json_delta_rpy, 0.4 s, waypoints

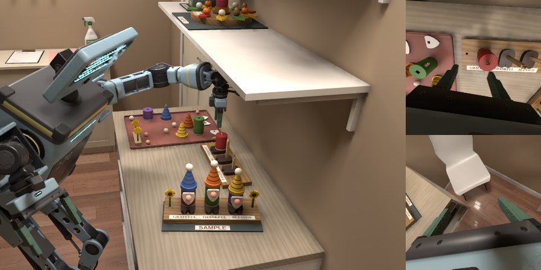R 368 -472 267, 55 -14 -82, -25 -97 0, 110. L 557 470 154, 0 0 -100, 33 -94 0, 67. Base. Camera 840 -1062 920, -20 86 -48, 97 25 5

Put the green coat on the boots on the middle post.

{"right": {"position": {"x": -0.3, "y": 0.3, "z": 0.2}}, "left": {"position": {"x": -81.9, "y": 89.8, "z": -23.6}, "rotation": {"roll": -0.1, "pitch": 0.3, "yaw": -27.9}}, "base": {"forward": -0.1, "left": -0.4, "turn_left": 0.0}}
